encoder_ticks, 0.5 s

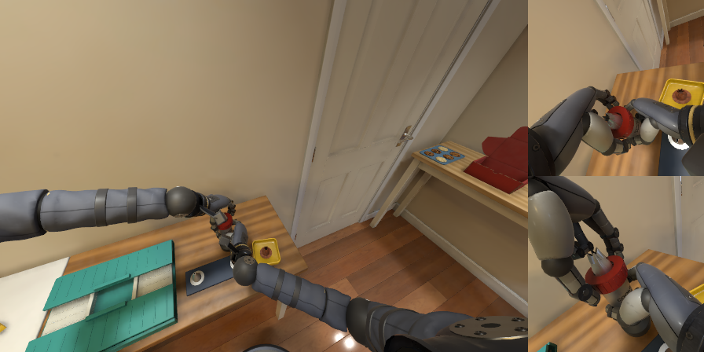R joints 16 11 -58 98 -39 -57 135, 533 56 971, 57 66 -49, 77 -64 3, 25, tips 15 26 123, 24 63 124, 6 68 125, -10 44 56, -22 41 51. L joints 94 33 -114 108 56 -41 54, 521 42 1043, -1 0 -100, -77 64 1, 66, tips 15 -6 124, 24 -87 125, 7 -88 125, -9 -40 66, -21 -39 60. Torso joints 842. Base. Camera 133 -17 1562, 74 -16 -65, -21 -98 0
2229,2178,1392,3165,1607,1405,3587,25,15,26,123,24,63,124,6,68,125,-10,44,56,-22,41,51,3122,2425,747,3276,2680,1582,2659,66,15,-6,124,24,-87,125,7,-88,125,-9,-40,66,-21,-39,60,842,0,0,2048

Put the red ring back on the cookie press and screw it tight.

2229,2179,1392,3165,1607,1406,3588,10,12,52,114,24,59,123,5,54,119,-10,43,55,-21,42,51,3028,2278,861,3255,2580,1049,3305,66,15,-6,124,24,-87,125,7,-88,125,-10,-40,66,-21,-39,60,843,0,0,2048
